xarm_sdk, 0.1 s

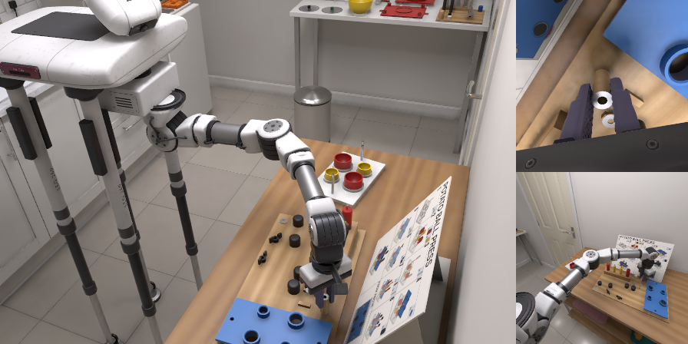R 814 -313 52, -1 1 -100, -64 -77 -1, 19. Base. Camera 1005 -1050 967, -34 74 -58, 92 38 -6
arm.set_servo_cartesian([814.3, -313.2, 51.6, -179.6, 0.8, -39.9])
arm.set_gripper_position(145)
base.move(0.0, 0.0, 0.0)

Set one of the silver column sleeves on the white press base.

arm.set_servo_cartesian([814.3, -313.2, 58.1, -179.6, 0.8, -39.9])
arm.set_gripper_position(70)
base.move(-0.1, 0.0, 0.0)
